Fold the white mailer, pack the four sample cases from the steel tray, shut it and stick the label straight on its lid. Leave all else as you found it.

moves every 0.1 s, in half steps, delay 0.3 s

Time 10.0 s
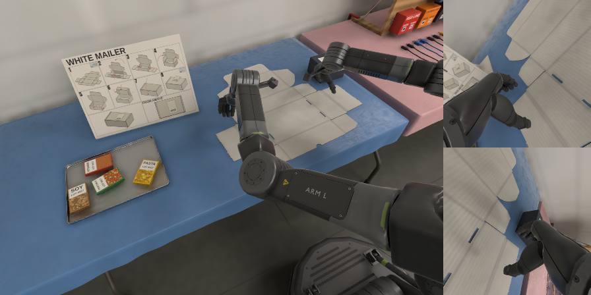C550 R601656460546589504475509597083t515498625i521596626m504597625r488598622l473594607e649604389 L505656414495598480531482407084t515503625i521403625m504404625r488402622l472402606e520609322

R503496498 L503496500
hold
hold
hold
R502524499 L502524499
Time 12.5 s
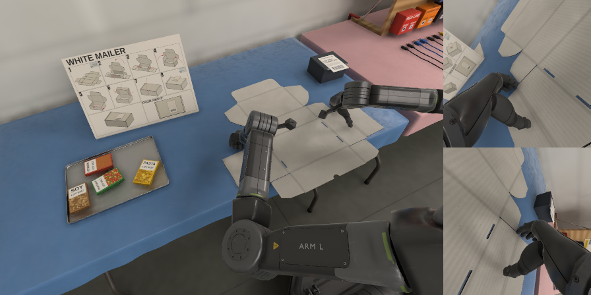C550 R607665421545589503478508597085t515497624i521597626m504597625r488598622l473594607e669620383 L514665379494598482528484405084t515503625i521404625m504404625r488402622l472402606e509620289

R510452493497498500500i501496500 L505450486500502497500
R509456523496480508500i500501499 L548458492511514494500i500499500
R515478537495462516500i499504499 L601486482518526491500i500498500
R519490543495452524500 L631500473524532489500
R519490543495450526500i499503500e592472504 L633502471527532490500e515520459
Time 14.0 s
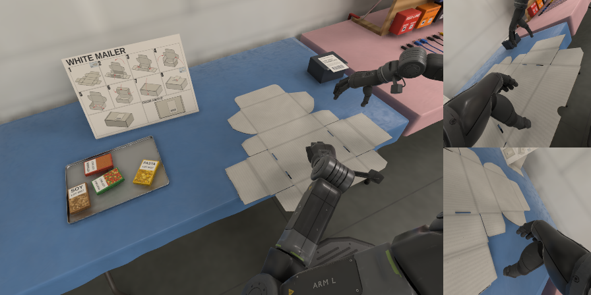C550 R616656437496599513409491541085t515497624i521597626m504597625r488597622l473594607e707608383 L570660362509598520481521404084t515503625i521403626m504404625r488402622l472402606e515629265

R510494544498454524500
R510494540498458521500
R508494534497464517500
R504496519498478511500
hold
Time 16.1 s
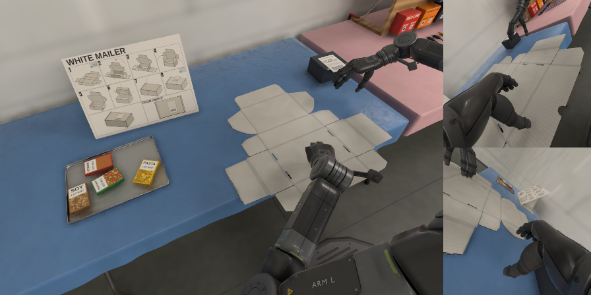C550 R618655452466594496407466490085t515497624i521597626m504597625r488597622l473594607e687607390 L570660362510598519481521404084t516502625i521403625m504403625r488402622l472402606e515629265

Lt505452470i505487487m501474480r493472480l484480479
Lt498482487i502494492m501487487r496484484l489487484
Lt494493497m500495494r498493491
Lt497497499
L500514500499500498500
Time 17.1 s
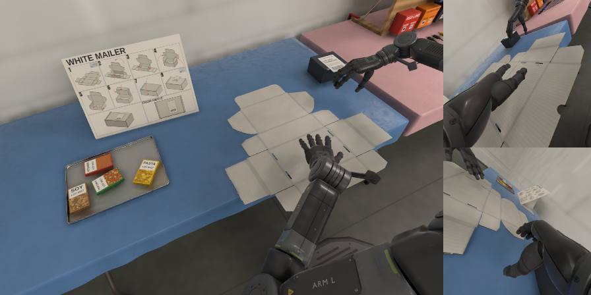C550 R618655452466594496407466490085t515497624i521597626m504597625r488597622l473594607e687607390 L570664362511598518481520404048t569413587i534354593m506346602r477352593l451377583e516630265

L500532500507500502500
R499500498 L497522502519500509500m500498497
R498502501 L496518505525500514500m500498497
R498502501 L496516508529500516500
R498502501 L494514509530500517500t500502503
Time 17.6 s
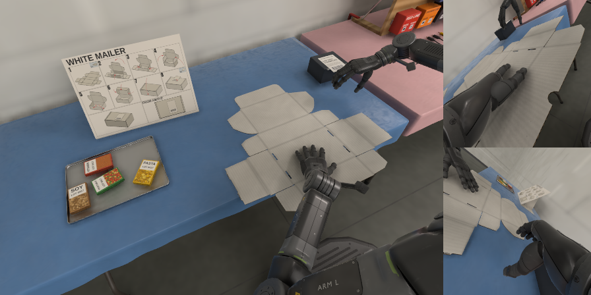C550 R618655452466594496407466490085t515497624i521597626m504597625r488597622l473594607e686606391 L570679363512598518482520404049t569412586i534354593m506343598r477352593l451377583e521633263

R498502501 L494514512530498517500t500503504
R488500497 L494514512530498517500t499503504m499499498
R468500487 L494514512530498517500t499503504
R439500475 L492516513530498517500
R415500466 L492518513530498517500t499503504m500499497r500501501
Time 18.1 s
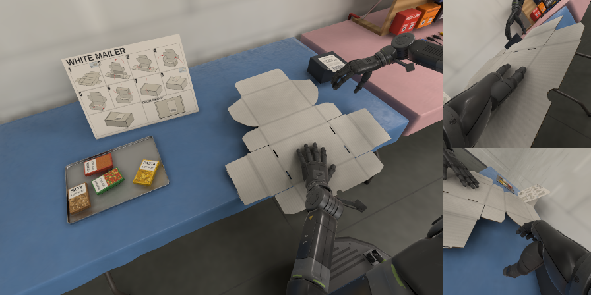C550 R617656453466594496407466490085t515497624i521597626m504597625r488597622l473594607e685607391 L569682366501590544478543412048t570411585i534354593m506342597r477352593l451377583e531638253

R400498459e474510499 L492516509523496515500t499503505m500499497
R396500457 L492514506510496510500m500498496
R394500457 Lm500498495
R392500455 Lt499504504m501497495r501501503
R420498459500494500500 L494508502488498501500t501506505m501497495
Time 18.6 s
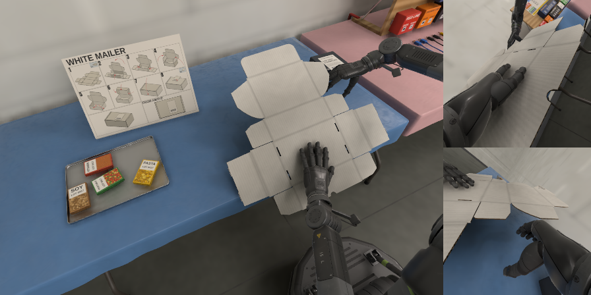C550 R601656445466594496406466490085t515497624i521597626m504597625r488597622l473594607e681609390 L568683369491573567472563428048t568411585i534354593m505342597r477352592l451377583e552645245

R467494465500486500500 L496504498480498497500t502507505m501498495r501503504l499499498
R503492470500482500500 L496502495471498494500t501506505m501498495
R514492472500480500500 L498504494467498492500m501498495l499499498
R515494474502480499500 L498504494464498489500m500498494r500502503l499498497
R512494476500482497500 L498504494462498489500t501502502
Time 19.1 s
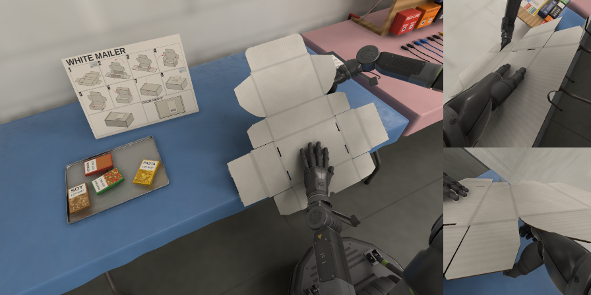C550 R580656434466594495407466486085t515497624i521597626m504597625r488597622l473594607e672611389 L568683369492575566472562426049t567412587i534354593m506341594r477350591l451376582e550644245

R509494478502484496500 L498504494462498489500t502502501m499498495e414470556
R505492484502486493500e504486509 L498502494459500488500t502501501m499498495r498505506l500501500
R503492488504486492500 L498500494458500486500t502501500m499498496r498506508l500501502
R504490489506488491500 L500500493458500486500t502501500r497506508
R505492486506488491500 L501502492458500486500t502501499m499502502r497506507
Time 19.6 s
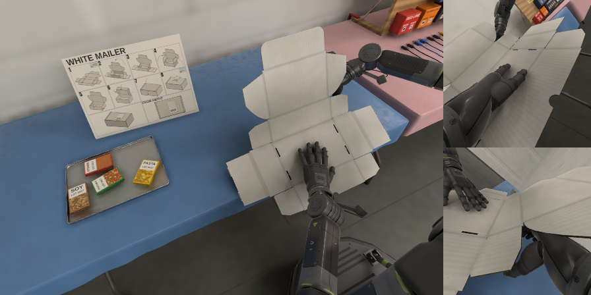C550 R584655427469595489410468471085t515497624i521597626m504597625r488597622l473594607e673611389 L569682366499588547478546414053t567414589i534354593m507339592r479349589l450375580e532639252

R505490486503488490500 L501502492458500486500m500503504r496506507
R507492480502488486500 L501502492466500491500t502501500m500503504
R510490470505490476500 L500506493476500495500
R513488461506494471500 Lr497503502
R514490455507498470500 Lr496502501
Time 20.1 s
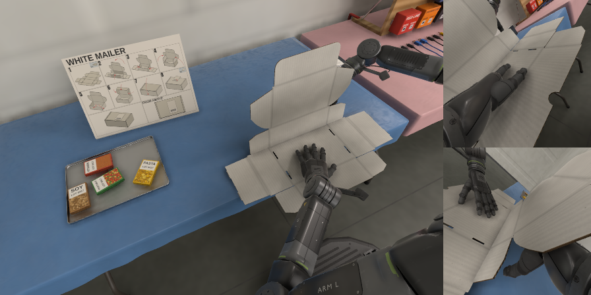C550 R585653423478597490412476460085t515497624i521597626m504597625r488597622l473594607e673607391 L570680363511597521481523405050t569413587i534354593m505342596r478352593l450376581e519632263

R516494454506504471500 Lt499499500r496501500
R516498451504508472500 Lr496501499
R517504453503510473500i502500499 Lt499499500m501501500r496500498
R517510455499510478500i503500499e512490503 Lm501501500r496500498
R515514459498508484500i503499500 Lm501501500r496500497
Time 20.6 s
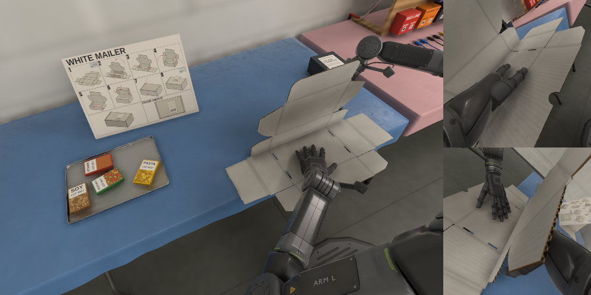C550 R589651414502600494410499456085t515497624i519597626m504597625r488597622l473594607e676603393 L570679363514598516481518403050t570413587i534354593m505343597r477352593l450376581e517631265

R514518465498506487500i504499500 Lt499500500m501502500r496499497
R510520470499504488500i503499501 Lt498500500m501501500r496499497
R508522474500502490500i504499501 L498510497491498502500m501502500r496499496
R509524478500498490500 Lm501503503
R508524484 Lr497499497
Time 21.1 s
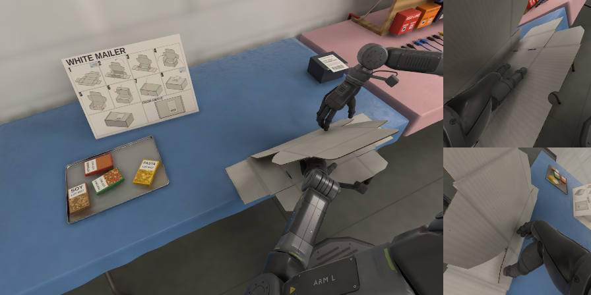C550 R594653404519598494408516464085t515497624i519597625m504597625r488597622l473594607e679601394 L571679363514598515481518403050t570412586i534354593m505341595r477350591l450376581e517631265

R505516496498494497500 Lt498500501m501503505r497499497
R499498516495492504500 Lm500504506r497499497l501501501
R491488534491490512500i506500500 Lm500505507
R484488549486490518500t499500500i506499500 Lt497500502i501500500m500505508r498499497
R484496552484492522500 Lm500506509
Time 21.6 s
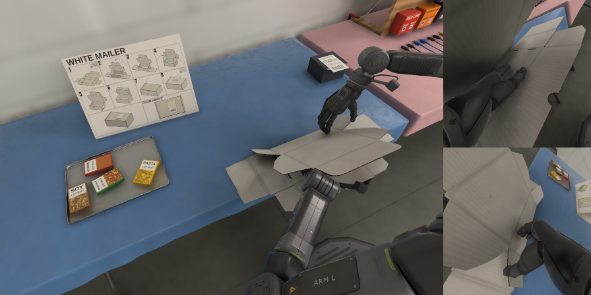C550 R595654401521598494407517466085t515497624i518596625m504597625r488597622l473594607e680602394 L571679362514598515481517403050t569412586i534354593m506341593r476349589l450376581e517631266

R485506551481494521500 Ll500501501
R486514545480496517500i501500501 Lt497499502m500506508r499499496l500501502
R488518541479498515500
R491516529484500512500 Lm499506509l500500501
R495508514i498500500 Lr500498496
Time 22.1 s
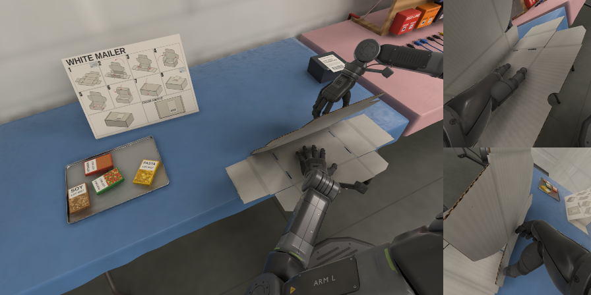C550 R591653412506598482409498459085t515497624i525596625m504597625r488597622l473595607e673604393 L571679362514598515482517403050t569413586i535354593m506341595r475349589l451376582e517631266

Ri497500500 L498510497m499507509
Ri498500499 Lm499507510r500498495
Ri498500499 Lr501500498
Ri498500499 Lm499508510r501502503l500500499
Lm498507509r501502504
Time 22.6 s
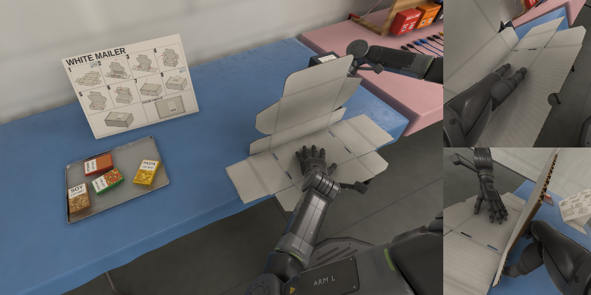C550 R588656417498596471410486460085t515497624i523596626m504597625r488597622l473595607e664605392 L571679362514598515482518403050t569412587i535354593m506341595r475349589l451376582e517631265

R500502503 Lt497499501m498506508r501500501l499499498
Lm498505506r501501501
Lm498506507r501502503
Lt497498500m498506507r501501501l499498496
Lm498505506l500498498
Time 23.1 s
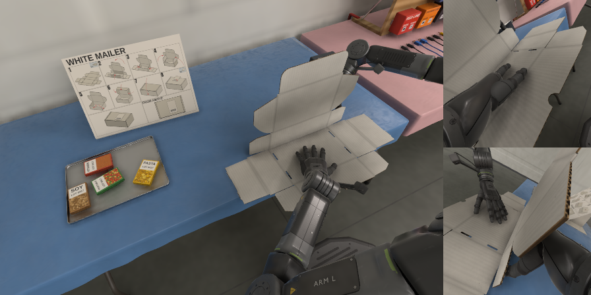C550 R588656418498596471409486460085t515497624i520596625m504597625r488597622l472595607e664605392 L570679363514598516482518403050t569413587i535354593m506343597r476351591l451378584e517631265

R502498499497502500500t500503500i501496501m500497500r500497500l500496502 Lm498504505r501501501
R505500496489516498500t500506500i501493500m500495500r500495500l500494502 Lt497498499r501500500l500499499
R511502494478530497500m500495500r500495500 Lm498504504r501500499
R515502494472536496500t500505500i500495500m500495500r500495500l500495501 Lm497504504
R515502494471538494500t500506500i500494500m500495500r500495500l500495500e544514492 Lt501500500m497503503r500500499
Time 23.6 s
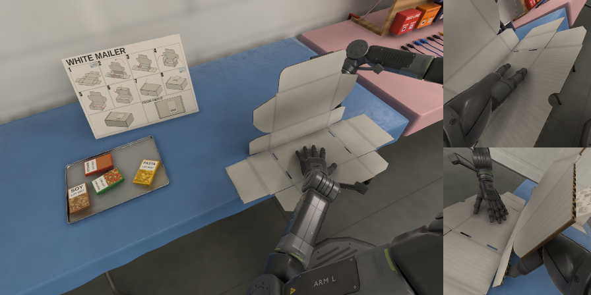C550 R588656417498595469409486462082t515498624i520595625m504595625r488596622l472593608e664605392 L570679363514598516482519404050t569413588i535354593m506343598r477352593l451376582e517631265

R513502490471538494500t501505500i500494500m500495500r500495500l500495500 Lt503501500m497502501r500500498
R512502489470540497500t502505500i500494500m500495500r500495500l500496500 Lm496501500r500499497
R507504490470542500500t502505500i500494500m500495500r500495500l500495500 Lm496500499r500499496
R506504491470542500500t502505500i500495500m500495500r500495500 Lt501501500m496500499r500498496
R503504490471542501500t502505500i500495500m500495500r500495500l500496500 Lm496500498r500498496
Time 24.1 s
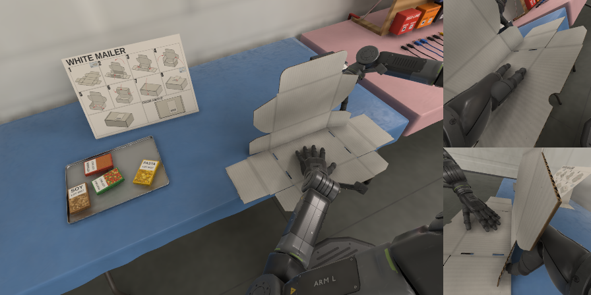C550 R591657415489585449401486497065t513506624i521585625m504587625r488588622l473583609e673609391 L570679363514598516482519403048t568412587i535354593m507343597r477351592l451376582e517631265

R500502490471542501500t502505500i500500501m500495500r500495500l500496500 Lm496500498r499498496
R497504490474542505500t502505500i500501500m500495500r500495500l500495500 Lt501502501m496500498r499498496
R497504490475542506500t502505501m500495500r500495500l500496500e548520474 Lm496499498
R497504490476540511500t502505501m500495500r500495500l500495500e547520473 Lm496499497r500498496
R494502492477540512500t502505500m500495500r500495500l500495500 Lt501503502m496499497
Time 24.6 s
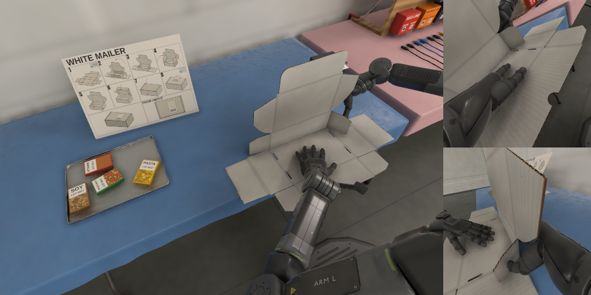C550 R591657412467570437408490537054t513512624i521580626m504580625r488580622l473577609e686615385 L570679362514598515482518403049t568411586i535354593m506341595r477350590l451376582e517631265

R493504490478538511500t502505500m500495500r500495500l500495500 Lm496499497r500498496
R491502492480536513500t501499500m500495500r500495500l500495500 Lm497499497
R490502493482532513500t501500500m499500500r500498500l500498500 Lt500502503m497499497
R485502493487528512500t501504500i500497500m500500499l500505500 Lm497499497
R482502493490524513500t502509499i500496500 Lm497499497r499499496
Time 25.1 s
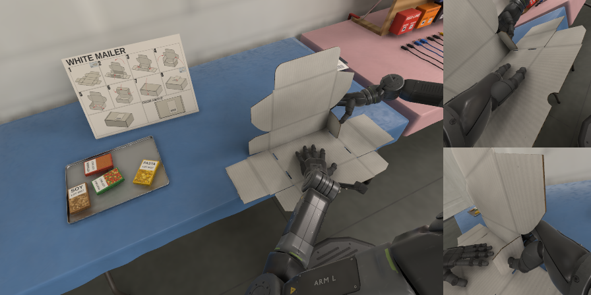C550 R589657410439553441428494569043t514519624i521581625m504572625r488572622l472569609e697621378 L571679362514598515482517403050t568412585i535354593m505340594r477349589l451376581e517631265

R482502493488522514500t501507499m500499500 Lt501503503m498499496
R484500495490520513500i500496500m500496500r500499500l500499500 Lt501503504r499498496
R485500496491518512500t501503500i500496500m500494500r500498500 Lt501504504m498499496
R484500499492514509500t501504500i500496500m500494499 Lm499499496l500501500
R484502499492510509500t501506499i500496499m500495499r500498500l500498500 Lt501504503
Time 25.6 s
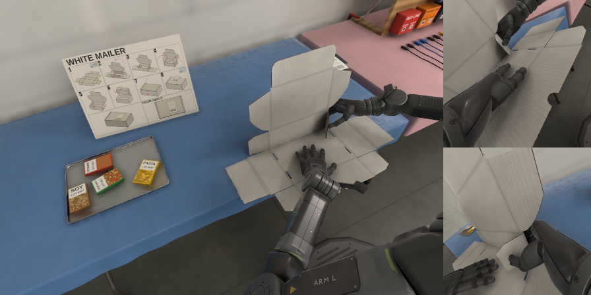C550 R585657409421538451446496584036t514524624i521578625m504572625r488571622l472573609e700626372 L571679362514598514482517403050t568411585i535354593m505340593r477349588l450376581e517631266

R486500501493506508500t501507499i500495499m500495499r500497500l500497500 Lm499499496l500501500
R488500501493506508500t501506499m501495500 Ll500501499
R490500503495504506500i500497500m501495499r500497500l500498500 Lm500498496l500500498
R491500502495504504500t500504499i500497500m500495499l500498500 Ll500499497
R493500500497502502500r500498500l500497500 Lt500502503l500499496
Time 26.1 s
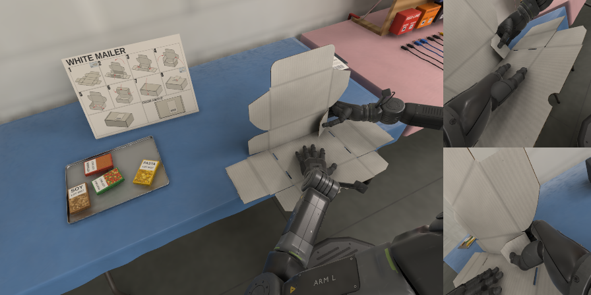C550 R582657409414528458456499590024t515530623i521571624m504566624r488567622l472569609e699631367 L570679362514598514482517403051t569413586i535354593m504340593r476349588l451377582e517631266

Rt500503500i500498500r500498500 Ll499498495
Rt500501500r500498500 Lt499502503m500498496r500499496l499499496
Rt500502500m501497500 Lt500504504r500499497l499500500
Ri500499500 Lt500503504i499500500r500499497l500501503
R500500500t500503500i500498500m500496500r500498500l500498500 Lm501499496
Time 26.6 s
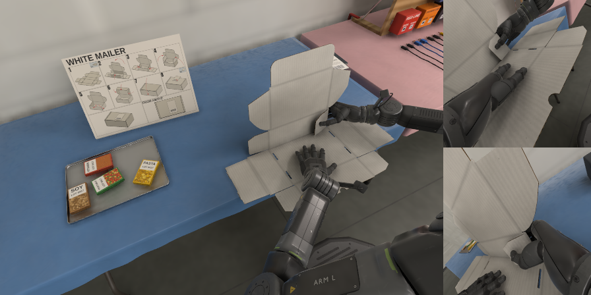C550 R580657409412524459458500591017t515534622i521568624m504563624r488564622l472566609e697633365 L570679362514598514482517403051t569412586i535354593m505339592r476348588l451375579e517631266

Ri500497500m500495499 Lm501499496l501501503
Rt500503500r500498500l500498500 Lt501504504m501499497r499499497
Rl500498500 Lt500503504m500499497r499499497
R500498497t500501500i500501500m500499500l501500500 Lt500504504m500499497r499500498l500502502
R504498495t500499500i500502500m500501500r500501500l500502500 Lt498503503m500499496r499500498
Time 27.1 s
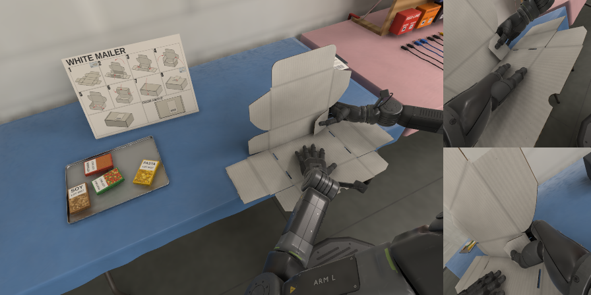C550 R580657409412524459458500591014t515535623i521566625m504561625r488562622l472564609e697633365 L570679362515598514482517403051t569412587i534354593m506339592r477348587l450375580e517631266

R507496492500500497500t500498500i500503500m500502500r500503500l500503500 Lt499503503m500499496r499499497l500502502
R508496494t500497500i500503500m500502500r500504500l500504500 Lt500504503m500499496r499499497
R522494499502498493500t500497500i500503500m500502500r500504500l500503500 Lt498502503r499499497
R536494505506498488500t501493500i500505500m500505499r500506500l500506500 Lr499499497
R549490509508496484500t501485501i500512501m500510499r500513500l500513500 Lt498502503r499499497l501501503
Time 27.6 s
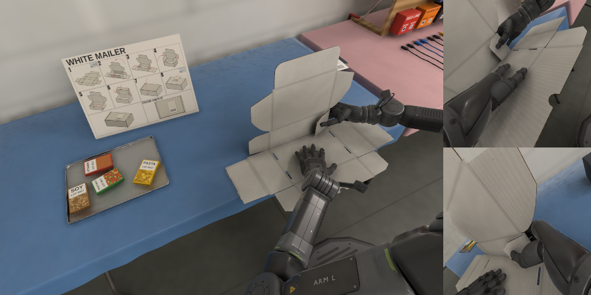C550 R581656408412526459458500591018t514533623i521568625m504565625r488563622l472565609e698632366 L570679363514598514482517403052t570413587i534354593m505339592r477349588l450376581e517631266

R550490510509494481500t501477500i500519500m500518498r500513500l500516500e548440534 Lr499499497
R552484514511492477500i500517500m500518498r500512500l500515500e547424540 Lr499499497
R553476518514490475500t500491500i500507500m500511500r500509500e542416541 L498506497t498501503r499499497
R552470514515486474500i500498500m500501501e540414538 L498488497498500504500
R545470504519482471500m500497501 L496464498504502505500r500499497
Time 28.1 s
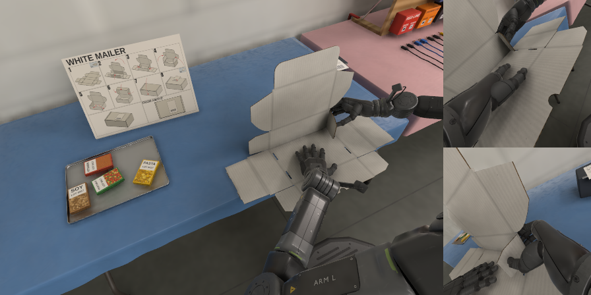C550 R591655410418539458455500589054t515514624i521585625m504581625r488578622l472582610e708623372 L571679362514598514482517403052t569414587i534354593m505339592r476349588l451376581e517631266

R531458485525472469500i500496500 L493442500508502504500t499500501m500502502r501501502
R517448465528462467500m500498500l500500499 L484434499508502501500t501498498m500503504r501502503l499499499
R507446452531456465500 L462432496502498493500r501502503
R505446449534454465500 L441432494497496485500t501498498
R496454454533454468500 L428432493493494480500m500498497
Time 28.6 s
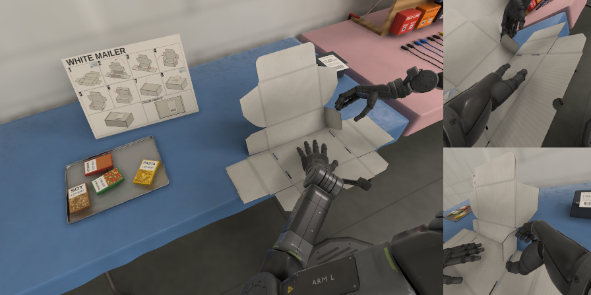C550 R603648410438565455439498580062t515509624i521586625m504585625r488585622l472587610e717601381 L570671362512598517481519404052t568414589i534354593m506342596r477350591l451377584e515629265

R482464456536452471500 L424432491493494478500
R458486459539450479500 L425436493493494478500
R437504465541446485500 L422440495492492476500
R425516469542444489500 L415460503492490469500
R423516470540444490500e405498536 L405480513491486462500
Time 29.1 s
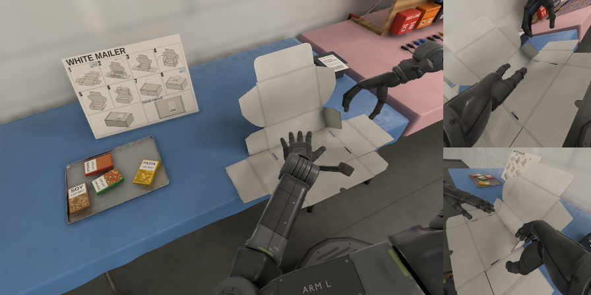C550 R604637398478590464412498548061t515509624i521585625m504584625r488585622l472587609e714590387 L554654360525595515488519403048t569412587i534354593m506346601r477352593l451377583e503612261

R429520471540446490500 L398492520492484459500
R438524474537450493500 L401494521494484458500
R457540479528460497500 L404494518494484458500
R473556487517468500500 L410492517495484459500
R484568492511474502500 L443494510497490472500
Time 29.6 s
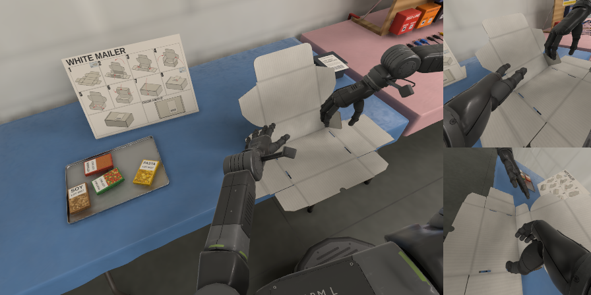C550 R586643391499600494400499499061t515509624i521585625m504584625r488585622l472587609e691590396 L530646363552585514504514401048t569412587i534354593m506346601r477352593l451377583e496596256

R487566492509476506500 L481496504
R491562494508480504500
R494552495507486502500 L504496499
R498546497e488516494
R500540497
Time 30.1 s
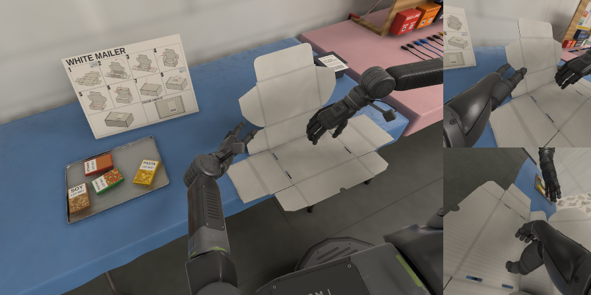C550 R579658389498600508404500472061t515509624i521585625m504584625r488585622l472587609e680597396 L515645365569570517515509402048t569412587i534354593m506345601r477352593l451377583e498601258

R503522500
R504514499i500501500
R506514501
hold
hold
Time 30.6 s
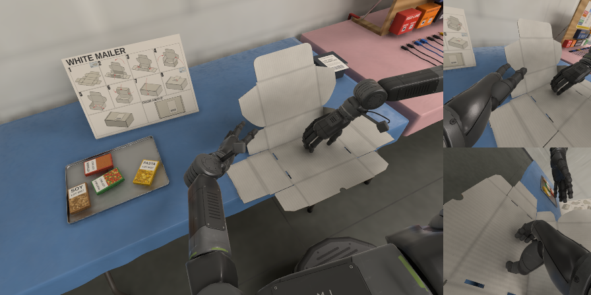C550 R578666388496599510405499467060t515509624i521583625m504584625r488585622l472587609e677601394 L516645365569570517515509402048t569412587i534354593m506345601r477352593l451377583e498601258

Ri501503500
Rt501501501i501503501 L502498503
hold
L502500503
Ri500504500
Rt500501500
hold
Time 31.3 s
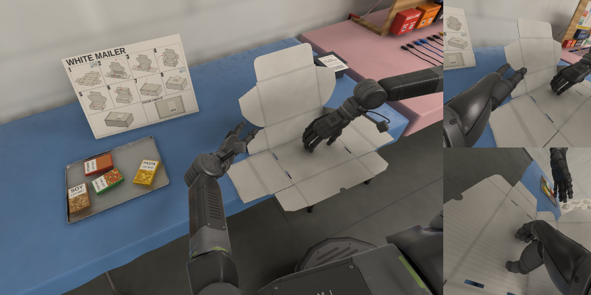C550 R577666389496599510405499468060t515509625i521583625m504584625r488585622l472587609e677601394 L516645365569570517515509402048t569412587i534354593m506345601r477352593l451377583e498601258

Lt501502501i500501502m500498497
Lt507517510i497508511m500502502r500502502
Ri501504500 Lt499547528i492523522m499515513r503510511l503501503
Lt471576536i489532526m499531520r507524521l510507510
Rt500500499i501505500 Lt444580526i491531520m499542519r509531522l516513515
Ri500505501 Lt453554510m499531510l515513513
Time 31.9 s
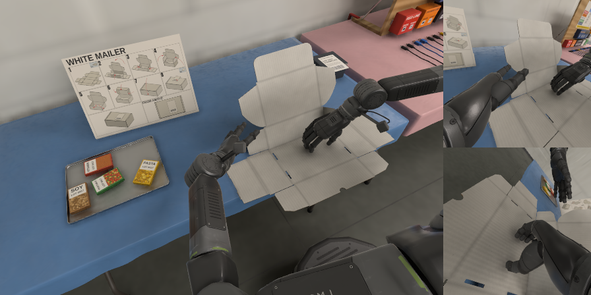C550 R578666389496599510405499468059t515510625i521583625m504584625r488585622l472587609e677601394 L516645365569570517515509402053t573421593i532358599m505348604r478353595l451377583e498602258

Lt470529498i498510504m499517503r503516507l510508507
Lt488511497r501510504l506505504
Lm500502500l503504503
Ri501506500
Rt500500501 L500498503t499498501i500501501r500502501
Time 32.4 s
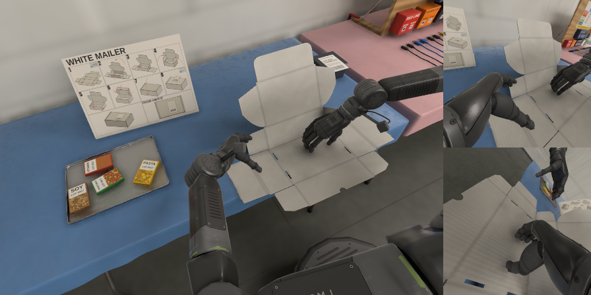C550 R578666389495599510405498468059t515510624i521583626m504584625r488585622l472587609e677601394 L516645365569570517515509402096t520509624i521394624m504393625r487388619l469392600e498602258

L492504526500494497500t499491501i500510501m500505500r500506500l501504502
L476516562501484492500i500509501l501504502
Ri501506500 L465524588502478486500t500494500i500507500m500505500
Rt500499500i501507500 L463526595502476486500t500498500i500505500m500505500r500505500
L466524595505478486500i500506500m500505500r500505500
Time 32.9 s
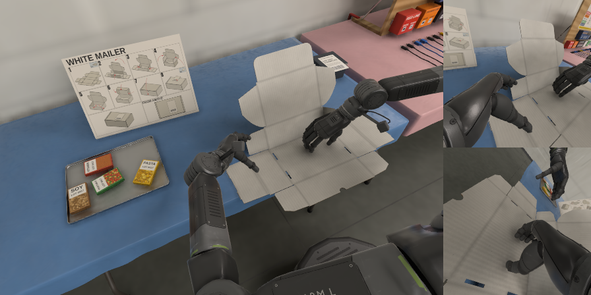C550 R578666389495599510405499468059t515510624i521583626m504584625r488585622l472587609e677601394 L514646369569569519518509402094t515508624i521401625m504396625r487397622l472397603e498603260

L464522593509482488500i500506500m500505500r500505500l500497498
L464522593512484489500t500500499i500506500m500505500r500505500
L467522589512486489500t500496500i500506500m500505500r500505500
Rt499498500i500508499 L491518576510494490500t500495500i500506500m500505500r500506500
L526512553508504491500t500495500i500506500m500505500r500505500
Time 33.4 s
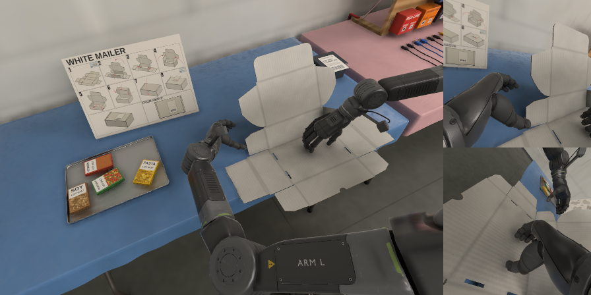C550 R578666389495599510405499468059t515510624i521583626m504584625r488585622l472587609e677601394 L504652393573559535536511407081t515503624i521410625m504404625r487404621l472398603e504615280

L552506524505516494500t500496500i500506500m500505500r500505500
Ri500502500 L563504501502526496500t500495500i500505500m500505500r500505500
Ri500501500 L563502474500536500500t500495500i500505500m500505500r500505500e500496507
Ri500500501 L561502448501544504500t500496500i500505500m500505500r500505500e491492494
Ri500499500 L557500436499548508500t500496500i500505500m500505500r500505500
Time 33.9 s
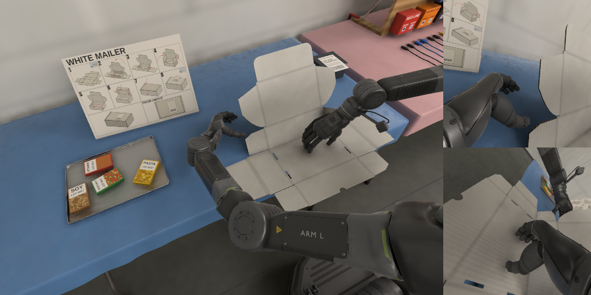C550 R577666389496599510405500468063t515509624i521589625m504584625r488585622l472587609e677601394 L508655407579550536534514407066t515497624i521420625m504412625r487412621l472396602e513620300

Ri500498500 L559500442496546508500t500496500i500505500m500505500r500505500
Rt500501500i500499500 L561500455496540508500t500496500i500504500m500505500r500505500
Rt500507500i500496501m500498500 L562502466496536508500t501496500i500504500m500505500r500505500
Rt500511500i500494501 L553502478495520504500i500504500m500505500r500505500
Rt500510500m500498500 L540500488494500499500t501497500i500504500m500505500r500505500
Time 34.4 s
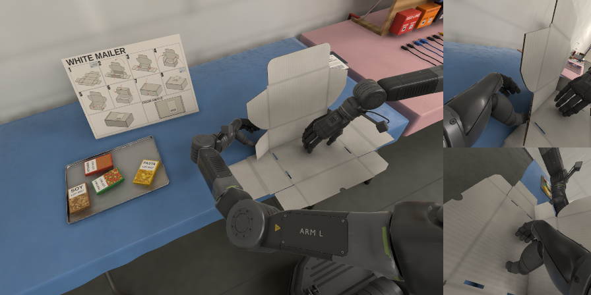C550 R577666388496599510405500468063t515508624i521589625m504584625r488585622l472587609e677601394 L524656393584554503495513401050t514488624i521427625m504419625r487420621l472396602e512619300

Rt500509500i500494500 L528502491494484495500t501497500i500504500m500505500r500505500
Rt500507500 L522500493494476492500t501496500i500499500m500505500r500505500
L522500496494472489500i500499500m500505500r500505500
Rt500505500i500495500m500501500 L520500497494472489500t502496500m500505500r500505500
Rt500504500i500496500 L520500500495474486500t502502500m500505500r500505500
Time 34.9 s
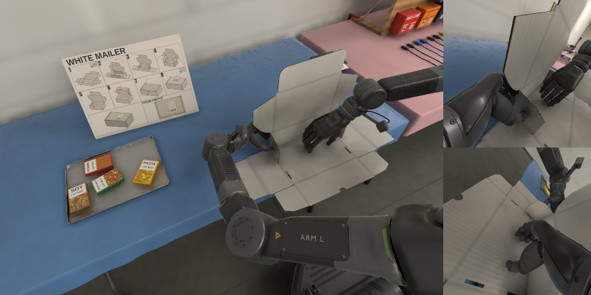C550 R577666389496599510405500468061t515510624i521589625m504582625r488585622l472587609e677601394 L535657389584554496490509401040t513484624i521432625m504427625r487428621l472396602e512620295

Rt500503500 L518498504498476484500m500505500r500505500
Ri500497500 L518498507501476482500m500505500r500505500
Rt500502500 L517500510501476482500t501497500m500499500r500502500e511518474
Rm500501500 L516500508501478484500t502491500i500503500m500499500
L514500509501480484500t501490499i500503499
